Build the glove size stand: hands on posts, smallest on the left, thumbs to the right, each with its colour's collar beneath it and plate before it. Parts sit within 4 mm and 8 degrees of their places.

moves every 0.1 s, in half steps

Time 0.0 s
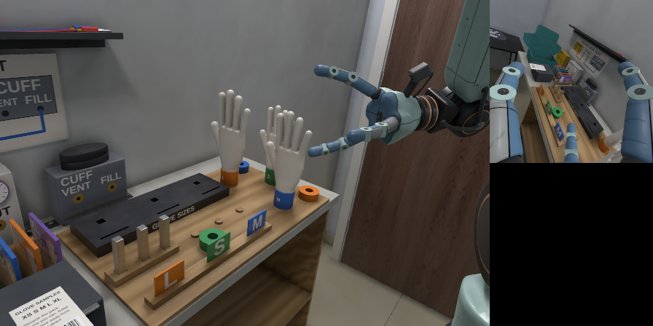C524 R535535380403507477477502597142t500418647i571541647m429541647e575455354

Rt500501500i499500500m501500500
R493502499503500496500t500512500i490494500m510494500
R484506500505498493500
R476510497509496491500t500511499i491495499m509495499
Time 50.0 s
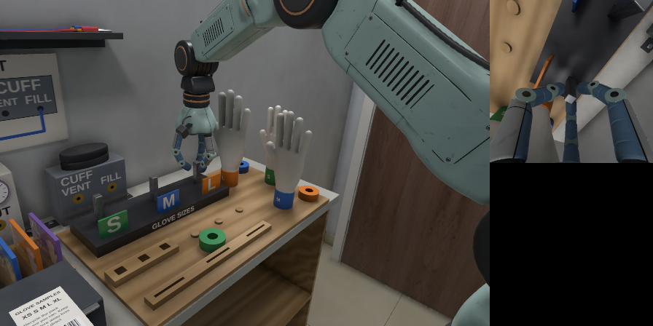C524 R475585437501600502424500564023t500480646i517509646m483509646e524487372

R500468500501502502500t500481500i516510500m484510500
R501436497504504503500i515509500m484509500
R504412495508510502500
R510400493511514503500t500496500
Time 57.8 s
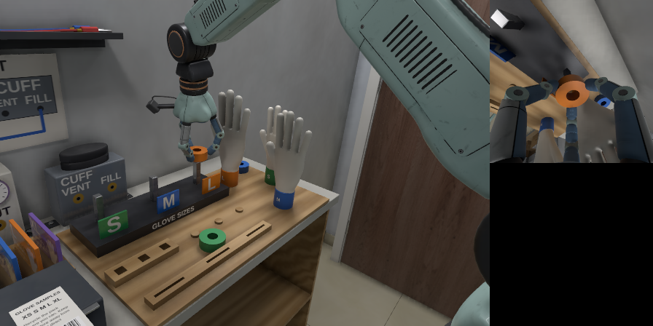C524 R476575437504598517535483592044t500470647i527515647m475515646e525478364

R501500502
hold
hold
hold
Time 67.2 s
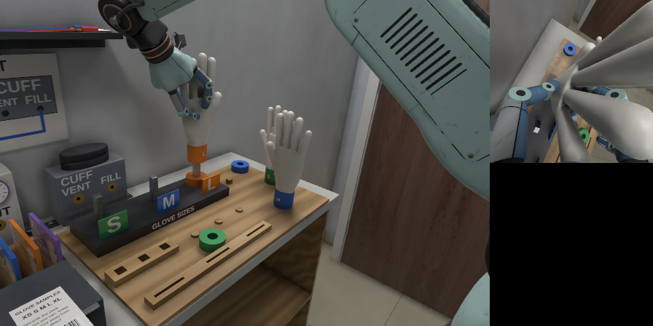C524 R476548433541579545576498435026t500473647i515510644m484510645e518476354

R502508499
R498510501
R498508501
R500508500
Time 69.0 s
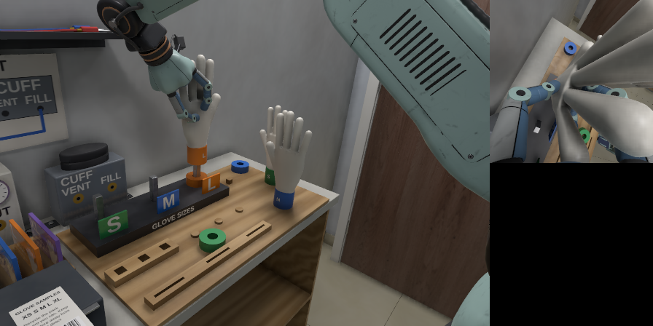C524 R476549433542579545576498434026t500473647i516509645m485511645e517477354

R500508500
hold
hold
hold
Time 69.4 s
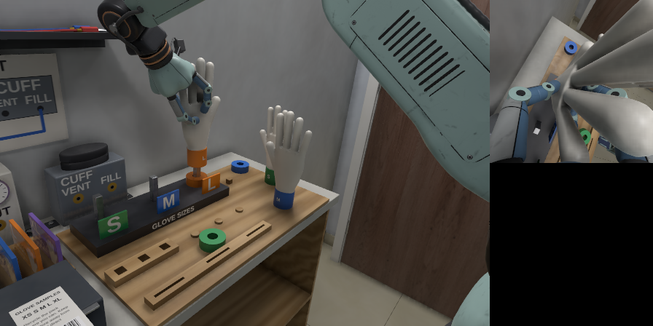C524 R476551433541579545576498435026t500473647i516509645m485511645e517477354

R500508504497504499500
R499520507494506501500
R499528507
R501528502t500514495i497495498m502495498
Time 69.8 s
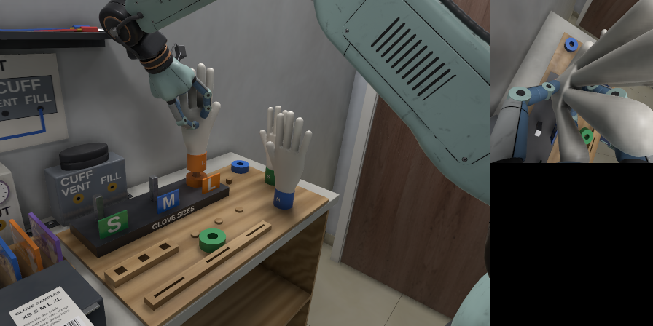C524 R475555434542580542574496433026t500473647i516509645m485511645e516480356

R502522499t500505498i499497499m500497499
R499514498t500499500i501500500m499500500
R500508500t500496500i504501500m497501500
R500504500t500495500i505502500m495502500
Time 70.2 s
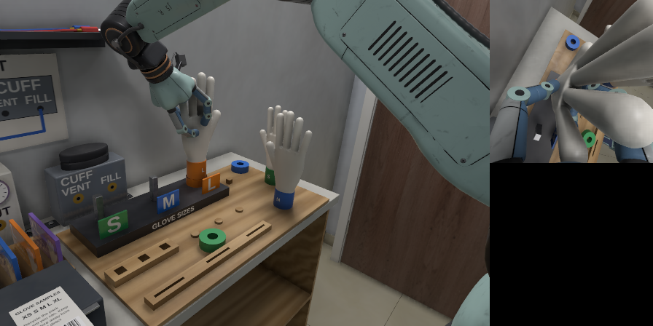C524 R476558434542580542574496433029t500471647i516511645m484512645e515481356

R502502499t500488499i516508501m484508501
Rt500492500m486507502
Rt500496500i511505502
Rt500501500m495501501
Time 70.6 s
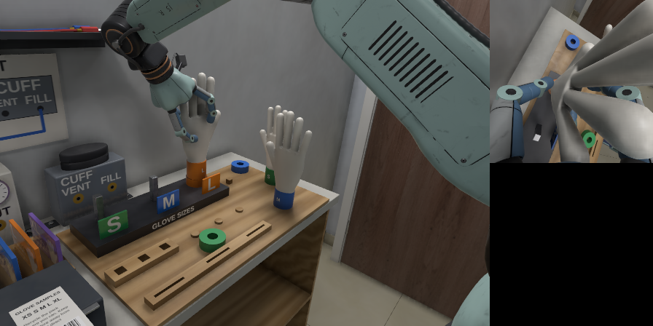C524 R476559434542580542574496433056t500462647i530518646m470518646e515480356

R499498498m498500500
R493480492
R488460486t500499500i502501500m498501500
R488448482510492501500
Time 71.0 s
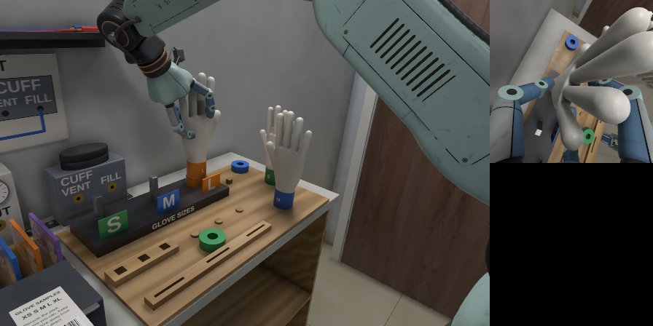C524 R474554432542580542574496433058t500463647i532518647m468519647e515479355

R489442479522484502500
R496436480528482505500t500499500
R502434483527480508500
R508434489526478511500
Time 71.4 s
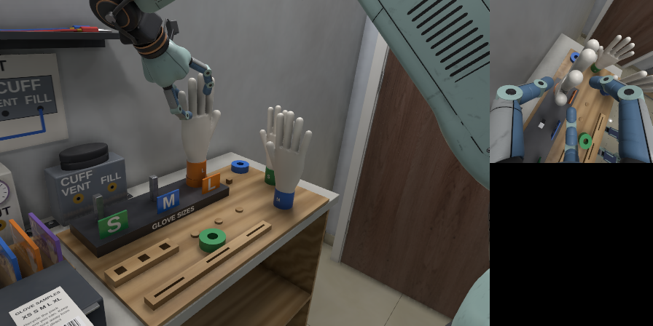C524 R473540429532572561582511444061t500461647i534519647m467519647e523467345

R509436495525478512500
R513436502523478513500
R515436510522478515500
R515436519521476518500
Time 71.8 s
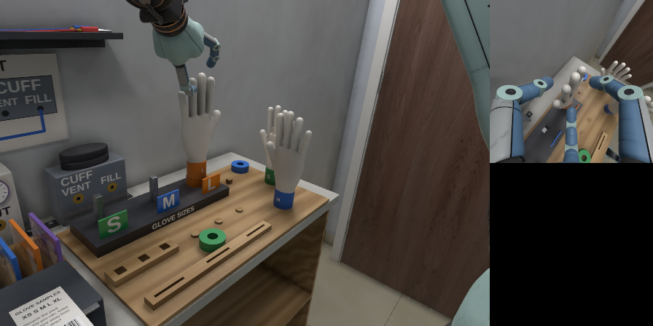C524 R474528429516563576588526460061t500461647i534519647m467519647e536456336

R517440527519476519500
R520448541517476518500
R523458556514474517500
R528478572510470515500
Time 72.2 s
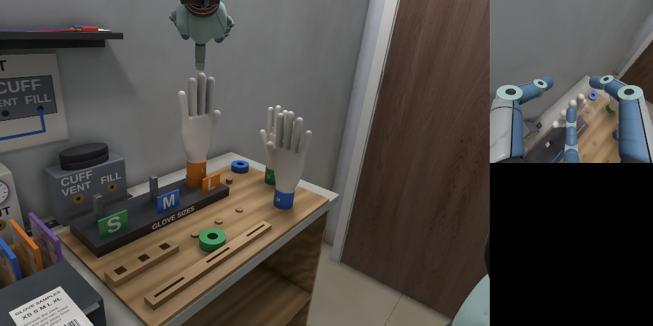C524 R478514439489552585588545484061t500461647i534519647m467519647e547451332

R533502582507468512500
R534528579501468511500
R531546570493466508500
R530558559487468505500
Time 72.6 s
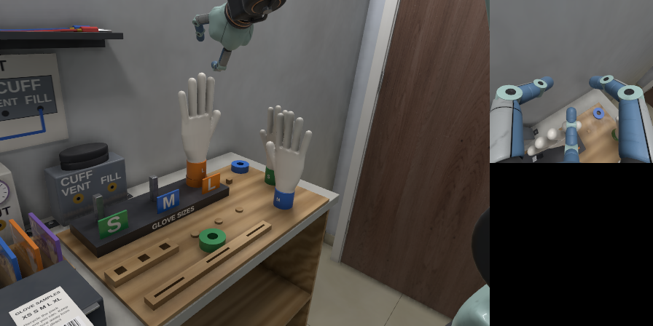C524 R484519456464550579585552506061t500461647i534519647m467519647e550452339

R529562548481470503500
R526564540477472499500
R525562534475476496500
R525564530473480492500
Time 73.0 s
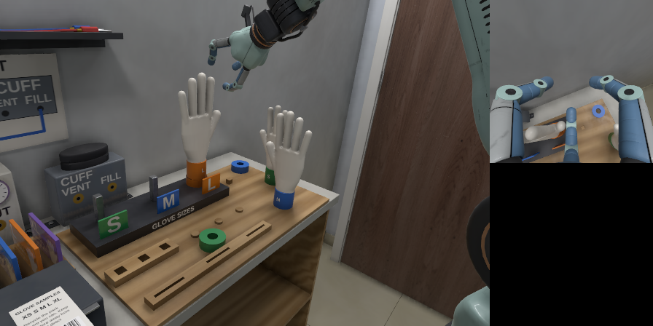C524 R490534464450562560583554514061t500461647i534519647m467519647e550457352

R523564526470482487500
R520562523472488481500
R519562522474492478500
R516562516477496474500
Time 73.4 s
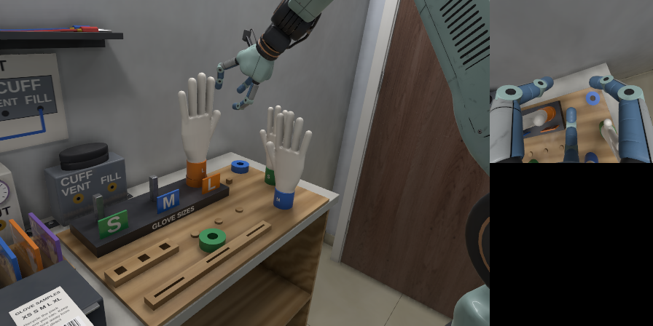C524 R495548469454579540588546511061t500461647i534519647m467519647e549466366

R517562514479498470500
R514560513483502468500
R514560513487506468500
R513566511489508467500
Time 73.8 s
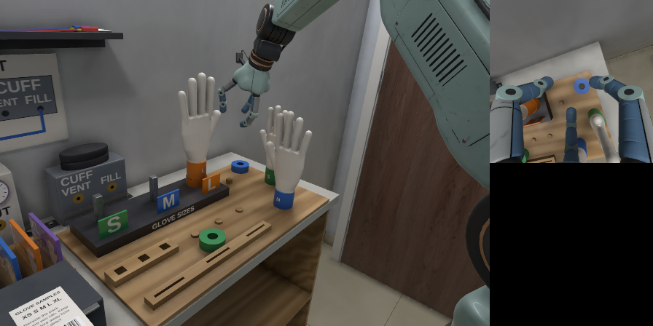C524 R499560471471591529596529506061t500461647i534519647m467519647e544476375

R512572509492508468500
R512582509496506480500
R512586505501502493500
R508568502
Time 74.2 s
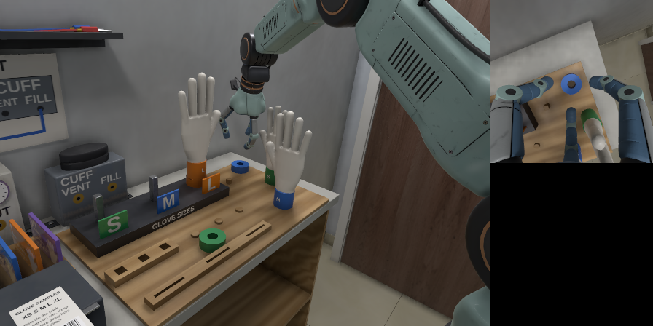C524 R502578473490596525599511500061t500461647i534519647m467519647e539486382

R504544500
R500522500
R500506500
R500500500
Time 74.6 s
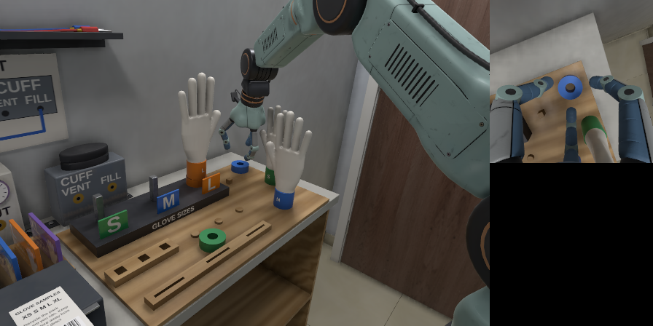C524 R503586473489596526599511501061t500461647i534519647m467519647e539488383

hold
R500502500
R500514500496500493500
R497528499491500487500
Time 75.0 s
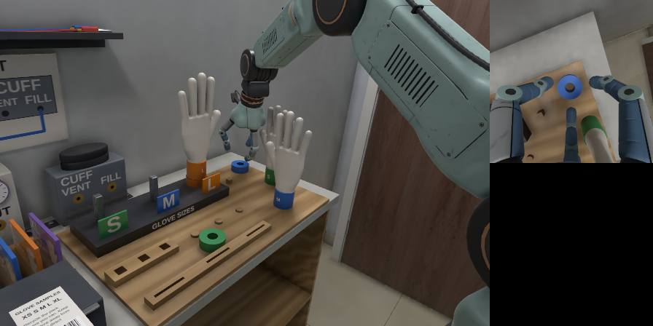C524 R503587473491596525600509501061t500461647i534519647m467519647e538490384

R496538500489500483500
R497540499489500481500i499500500m501500500
R498538501492500486500t500504499i494497499m505497499
R498532501495502491500t500503500i497499500m502499500
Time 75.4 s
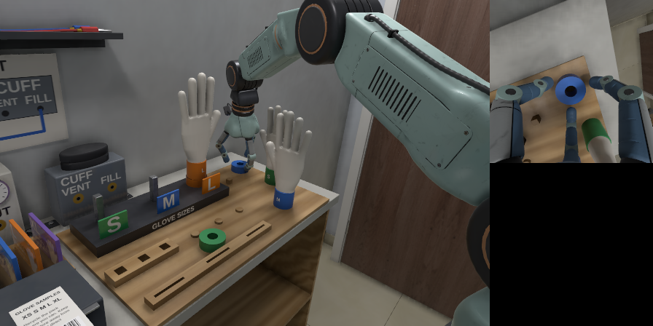C524 R503596473503598517600497500059t500462646i533519647m468519647e534501388

R500518500t500504499i495497499m505497499
R500506500t500499500i500500501m500500501
Rt500500501i501500500m499500500
Rt500503500i496498500m503498500
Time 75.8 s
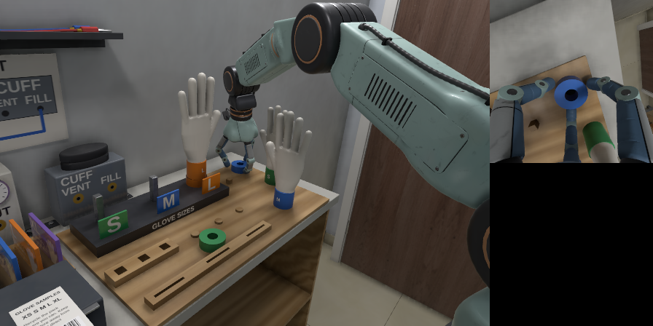C524 R503598473505598517600495500054t500464647i530517647m470517647e533503389

Rt500504500
Rt500505500m504498500
Rt500504500i496497500m504498500
Rt500501500i498499500m502499500
Rt500504498i493496497m507496497
Rt500508497i488493495m512493495
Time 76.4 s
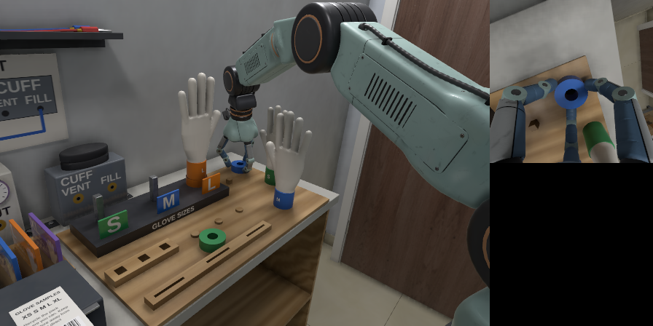C524 R503598473505598517600495500047t500468647i526515647m473516647e534503389

Rt500509497i487493495m513493495
R500494500500498500500
R499468498500494500500
R502438495500490500500
